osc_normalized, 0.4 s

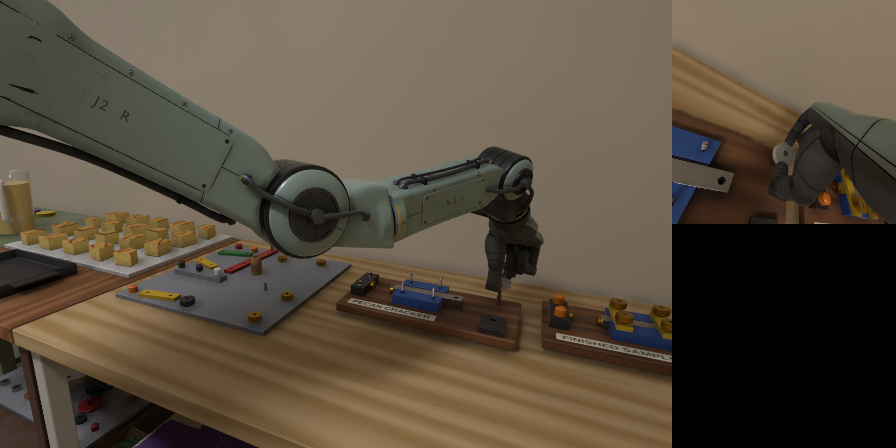R 769 -400 59, 0 0 -100, 97 -26 0, 18, tips 22 31 129, 23 81 130, 8 54 76, -13 52 68. Base. Camera -17 -432 362, 87 43 -24, 44 -90 0

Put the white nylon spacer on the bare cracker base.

[-0.009, 0.003, -0.054, 0.013, -0.004, -0.014, 0.95, 0.000, 0.000, 0.000, 0.000, 0.000, 0.000, 0.000, 0.000, 0.000, 0.000, 0.000, 0.000, 0.000, 0.000, 0.000]
